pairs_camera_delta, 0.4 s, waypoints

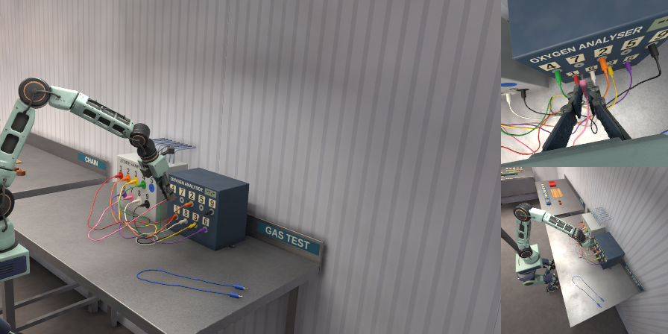R -313 107 1752, 25 77 58, 75 22 -62, 12. Base. Camera 741, 8 -97 -24

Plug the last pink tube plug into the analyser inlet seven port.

position x=+5 y=+15 z=+10 rotation rx=+0.0 ry=+0.3 rz=-0.4 grip=-12 | base forward=+0 left=+0 turn_left=+0.0
